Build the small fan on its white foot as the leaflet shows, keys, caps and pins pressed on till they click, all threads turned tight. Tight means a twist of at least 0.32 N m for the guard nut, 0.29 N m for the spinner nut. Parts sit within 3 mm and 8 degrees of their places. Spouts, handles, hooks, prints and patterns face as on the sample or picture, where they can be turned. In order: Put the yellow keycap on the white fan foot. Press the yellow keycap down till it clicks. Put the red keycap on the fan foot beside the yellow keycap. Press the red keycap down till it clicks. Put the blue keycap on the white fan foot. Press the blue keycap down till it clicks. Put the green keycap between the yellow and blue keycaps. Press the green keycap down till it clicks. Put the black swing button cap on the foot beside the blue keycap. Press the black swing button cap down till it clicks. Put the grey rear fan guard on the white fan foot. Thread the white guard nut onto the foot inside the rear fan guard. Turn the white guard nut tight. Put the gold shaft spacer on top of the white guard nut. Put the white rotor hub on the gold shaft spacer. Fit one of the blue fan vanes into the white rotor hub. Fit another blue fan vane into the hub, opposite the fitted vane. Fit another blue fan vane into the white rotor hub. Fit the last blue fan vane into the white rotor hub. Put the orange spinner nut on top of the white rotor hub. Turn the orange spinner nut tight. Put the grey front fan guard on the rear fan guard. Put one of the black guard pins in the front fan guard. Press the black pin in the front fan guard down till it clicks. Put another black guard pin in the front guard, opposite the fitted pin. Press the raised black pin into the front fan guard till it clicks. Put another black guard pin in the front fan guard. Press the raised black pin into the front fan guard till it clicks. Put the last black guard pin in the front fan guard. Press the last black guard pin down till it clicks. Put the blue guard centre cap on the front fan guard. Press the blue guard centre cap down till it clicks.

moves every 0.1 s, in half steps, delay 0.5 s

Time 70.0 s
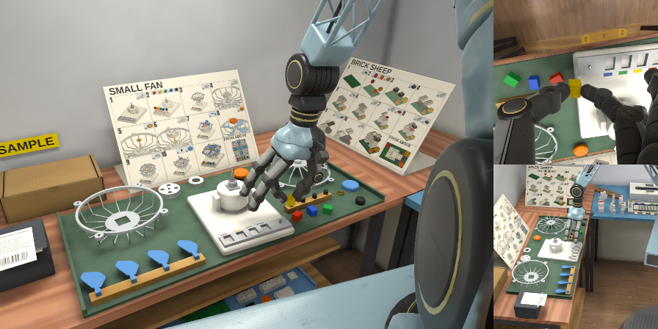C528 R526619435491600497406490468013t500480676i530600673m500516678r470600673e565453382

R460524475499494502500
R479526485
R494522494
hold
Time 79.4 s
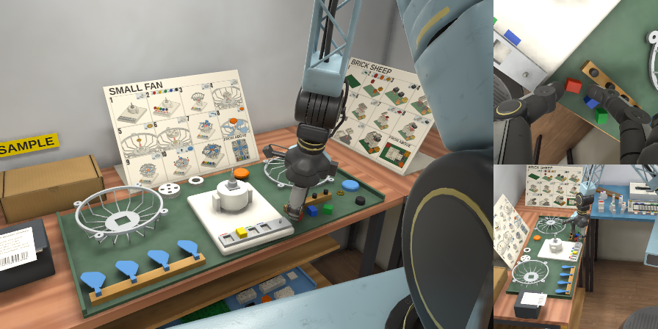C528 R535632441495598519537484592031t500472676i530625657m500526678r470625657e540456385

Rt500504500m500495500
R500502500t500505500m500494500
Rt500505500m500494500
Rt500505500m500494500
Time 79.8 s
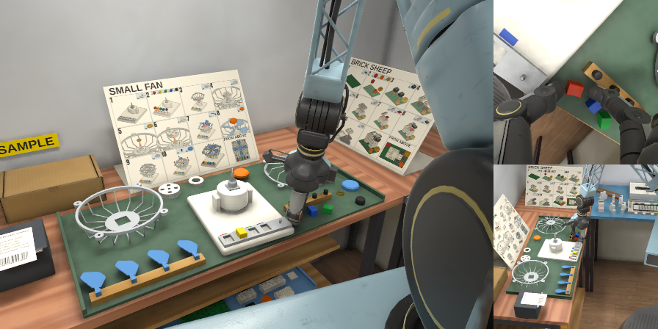C528 R535634441495598519537485592031t500472676i530625657m500526678r470625657e541458387

Rt500501500m500498499
Rt500503499i500497503m500494498r500497502
Rt500505498i500493506m500492496r500493506
Ri500493506m500492497r500493506
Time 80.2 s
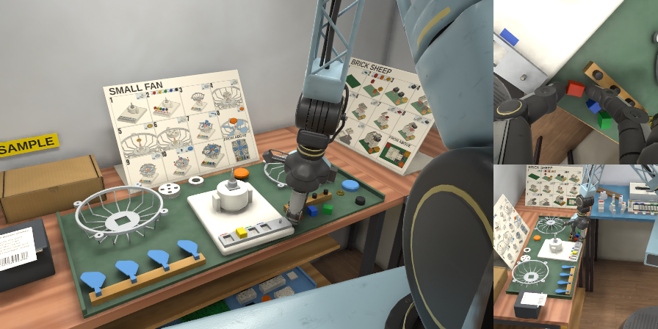C528 R534634441495598518537485592025t500474676i530625657m500523678r470625657e541458387

Ri500492506r500492506
Ri500492506r500492506
Ri500492506r500492506
Ri500492505r500492505
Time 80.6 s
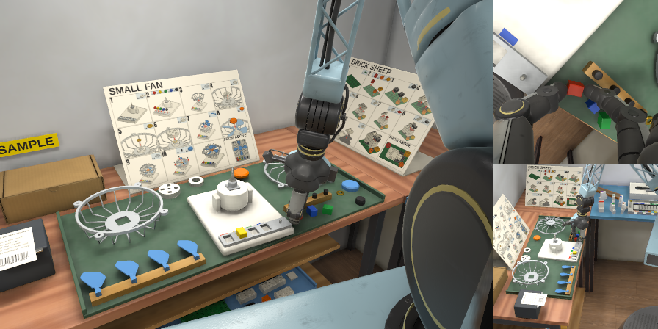C528 R535634441495598518537485592022t500476676i530625657m500521679r470624657e541458387

Ri500492505r500492505
R500494500i500493504r500494504
R500482500t500505498i500493504r500494504
R498464499502494501500e496474474
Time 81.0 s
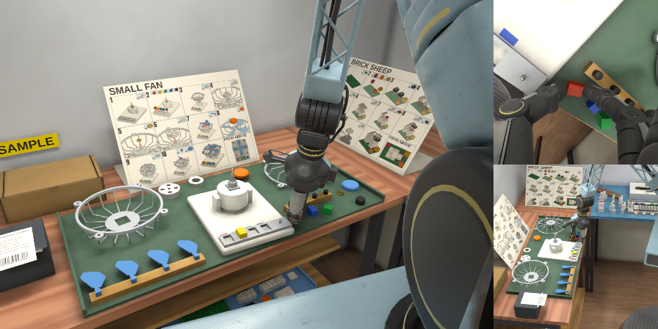C528 R535635441495598518537485592020t500476676i530615664m500520678r470615665e541458387

R497448497500488500500i500496502r500498501e498462464
R494430494500480500500e502452453
R488418490500470500500e507444442
R476414482500462500500
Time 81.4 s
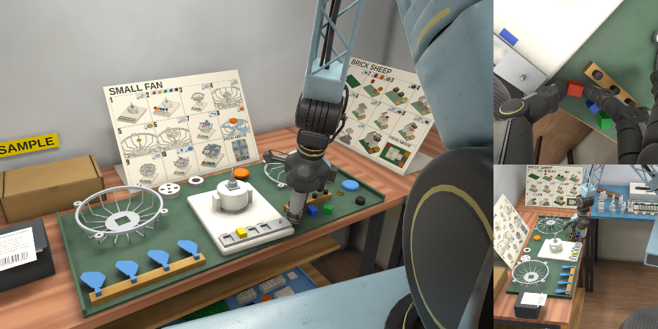C528 R535634441495598518537485592020t500476676i530606671m500520678r470606671e541457387

R462418474500460500500t500505499r500499500
R446430465498460499500
R434444457498460499500
R425462452498458499500r500499500
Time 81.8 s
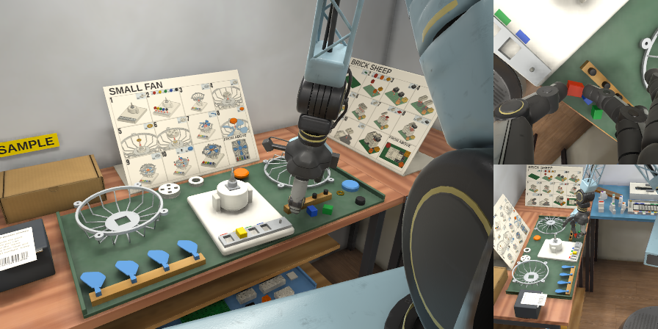C528 R534624441493598518530484594020t500476675i530601673m500520678r470602673e541450380

R422480449500458500500
R419496450499460502500
R420510448498460501500
R425528452498460499500
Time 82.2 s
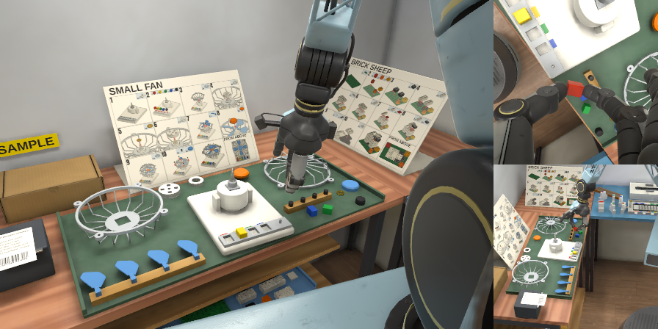C528 R526607436489598516503484599020t500476676i530600674m500520678r470601673e542439367

R432548456500460500500
R446564465499462502500
R465572477499464502500
R483570488499472502500
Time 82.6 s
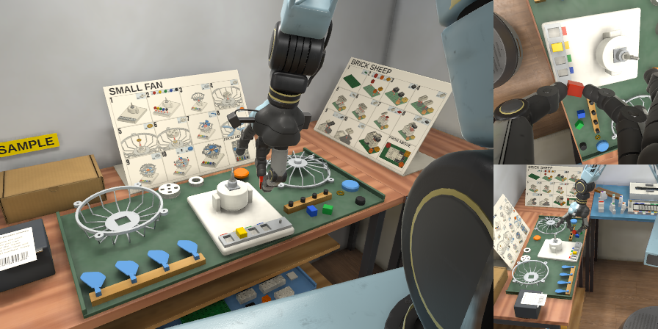C528 R510602425485598512474484595020t500476676i530600674m500520678r470600673e539434360

R491560495500480500500
R496544499500490500500
R498528499500496500500
R502514501
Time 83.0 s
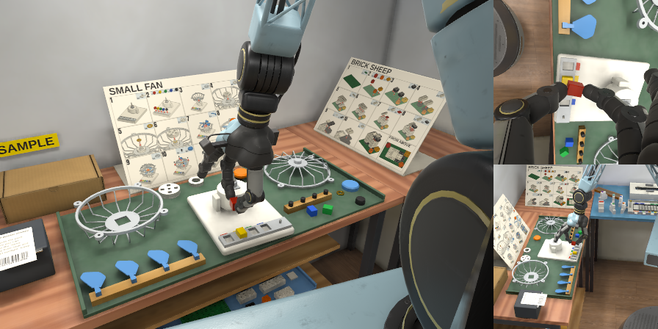C528 R496611416482598507448484584020t500476676i530600674m500520678r470600673e535439366

hold
hold
hold
R500502500500504500500
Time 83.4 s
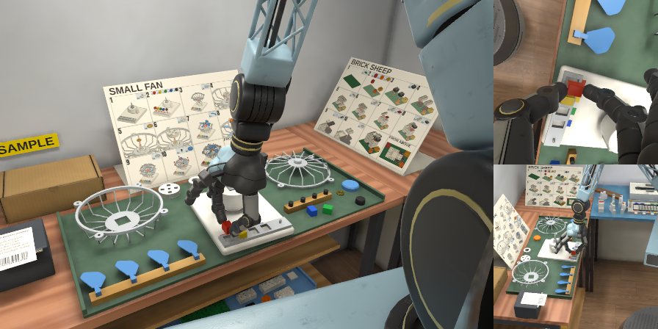C528 R493624414481598504435485575020t500476676i530600674m500520678r470600673e535448377

R502506501500508500500
R502512501
R500514500500504500500
R500510500
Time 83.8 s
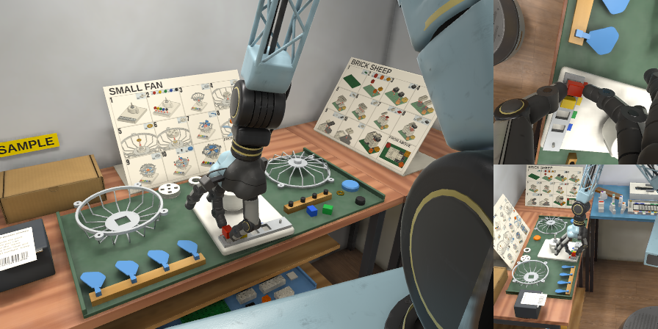C528 R493625414481598504435485574020t500476676i530600674m500520678r470600673e535450379

R500504500
R501502498
hold
hold
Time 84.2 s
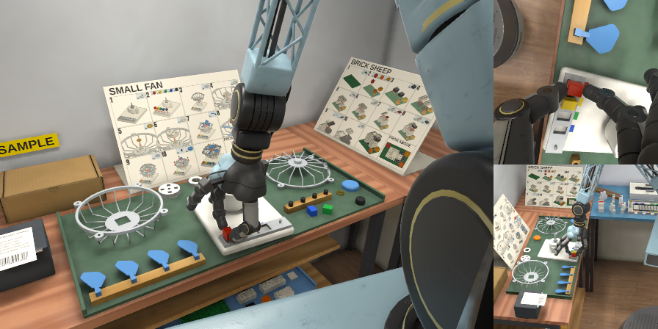C528 R494627414481598504438485577020t500476676i530600674m500520678r470600673e534450379

hold
Rt500504499m500495499
Rt500501500m500498500
R500498500t500499500m500500499
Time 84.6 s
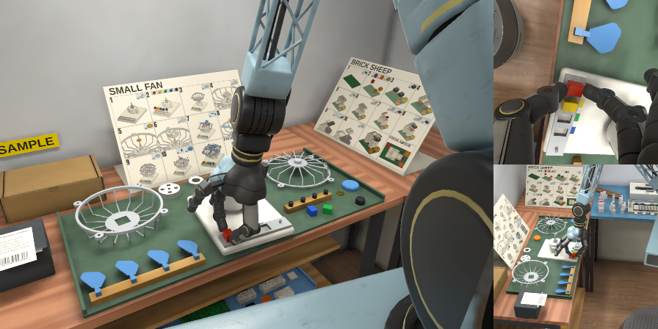C528 R494628414481598505438485577020t500476676i530600674m500520678r470600673e534451380

Rm500500499
Rt500499500m500501500
Rt500499500m500501500
Rt500497500m500503500
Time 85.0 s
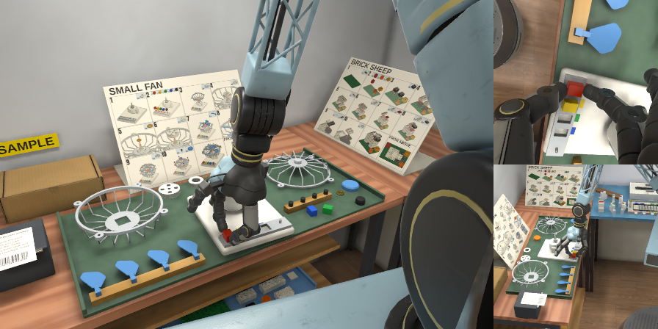C528 R494628414481598505438485577020t500476676i530600674m500520678r470600673e534451380

Rt500497500
Ri500507496m500503500r500507496
Ri500515491r500514492
Ri500518488r500515490
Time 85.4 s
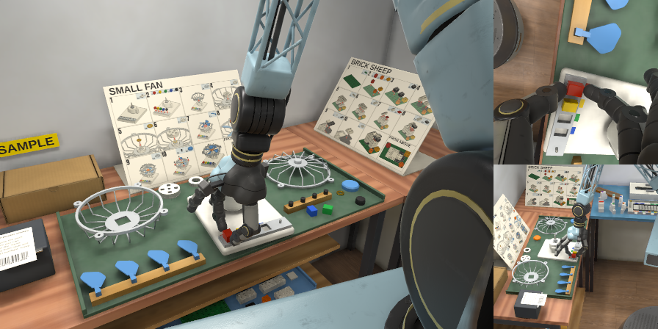C528 R494628414481598505438485577023t500475676i530600674m500521678r470600673e534451380

Ri500515490m500501500r500514491
Ri500510492r500511492
Ri500506495r500508494
Ri500504497r500504496
